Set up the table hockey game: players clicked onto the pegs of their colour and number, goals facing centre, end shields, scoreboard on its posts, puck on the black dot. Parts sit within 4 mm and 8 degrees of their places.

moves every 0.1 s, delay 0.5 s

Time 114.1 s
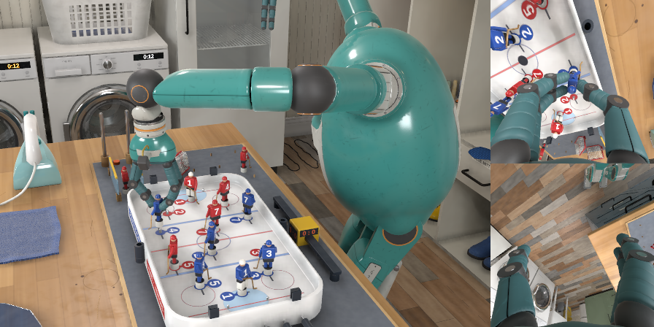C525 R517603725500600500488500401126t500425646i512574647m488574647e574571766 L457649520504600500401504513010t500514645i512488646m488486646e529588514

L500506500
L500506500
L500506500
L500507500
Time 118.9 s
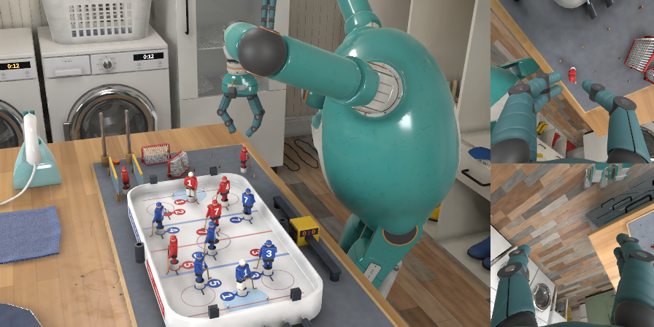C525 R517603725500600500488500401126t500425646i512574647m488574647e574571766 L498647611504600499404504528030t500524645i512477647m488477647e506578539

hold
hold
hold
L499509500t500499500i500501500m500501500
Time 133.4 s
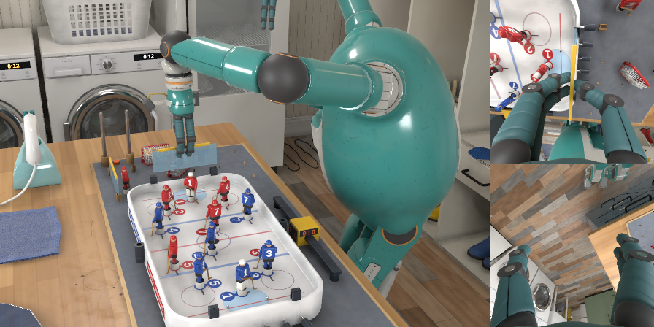C525 R517603725500600500488500401126t500425646i512574647m488574647e574570766 L464643570502600495467506594000t500509645i512493647m488493646e517586523

L500504502498499501500
L500504501
L500505501
L500505501500499500500
L500505500
L500505500
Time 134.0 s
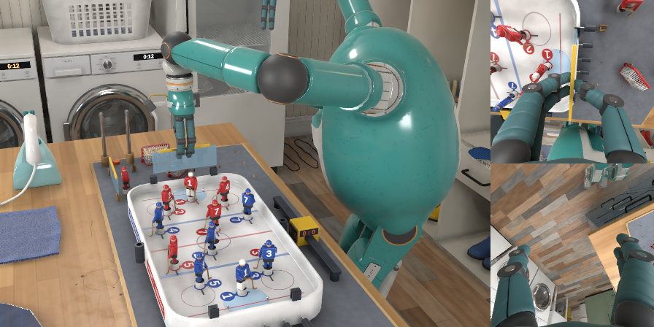C525 R517603725500600500488500401126t500425646i512574647m488574647e574570766 L464645571502600494466506594000t500509645i512493647m488493646e517586523

L501505500
L501505500t500491496m500505499
L500505499
L500505499
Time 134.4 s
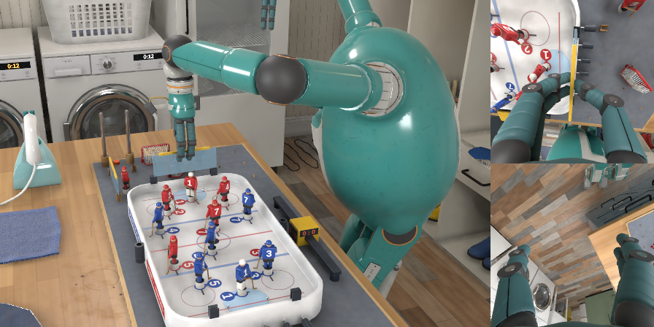C525 R517603725500600500488500401126t500425646i512574647m488574647e574570766 L464647571501600492465508593000t500509645i512493647m488493646e516587523

L500507500
L500500500
hold
hold
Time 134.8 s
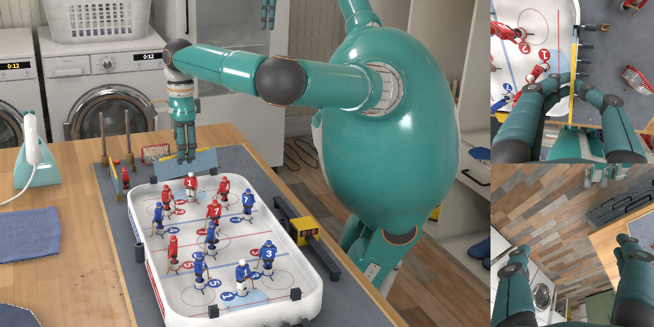C525 R517603725500600500488500401126t500425646i512574647m488574647e574570766 L465649571501600492465508593000t500509645i512493647m488493646e516587523

Lt500493497m500507497
hold
hold
hold
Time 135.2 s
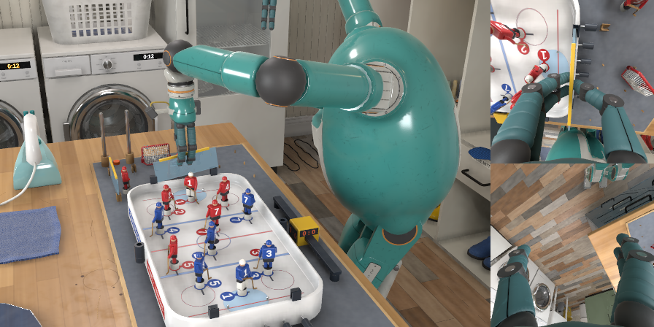C525 R517603725500600500488500401126t500425646i512574647m488574647e574570766 L465649571501600492465508593000t500508644i512492647m488492647e516588523

hold
hold
L500499500
L499497500
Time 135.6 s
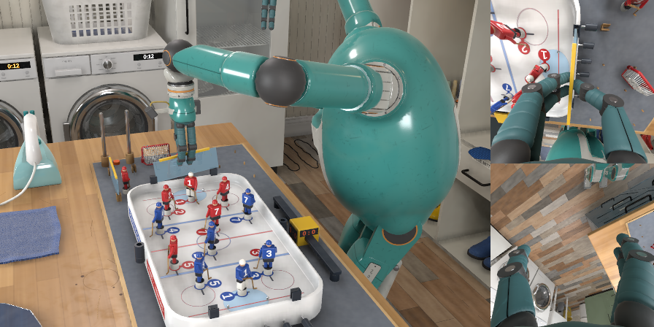C525 R517603725500600500488500401126t500425646i512574647m488574647e574570766 L465649571501600492465508593000t500508645i512492647m488492647e516588523

L499495500
L500495500
L500495500500500501500
L500497500499500503500
L501498500497500505500
L501499501496500507500
L500500501496500507500
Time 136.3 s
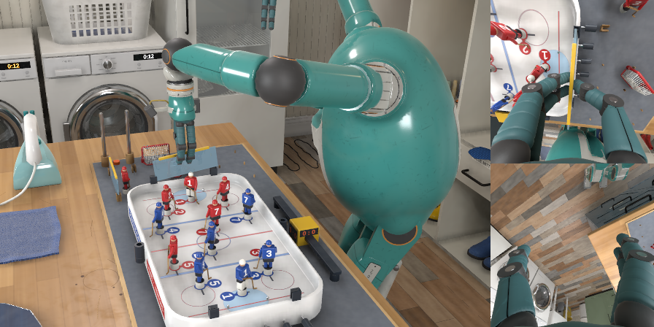C525 R517603725500600500488500401126t500425646i512574647m488574647e574570766 L464648571501600492465508593000t500508645i512492647m488492647e516587523

L500502500498500504500
L500503500499500502500
L500505500
L501505500
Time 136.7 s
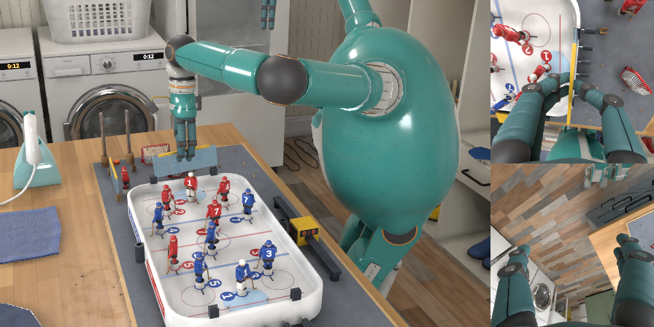C525 R517603725500600500488500401126t500425646i512574647m488574647e574570766 L464646571497599490465508593000t500508645i512492647m488492647e517587523

L501506500
L501506500
L502507501
L503507501
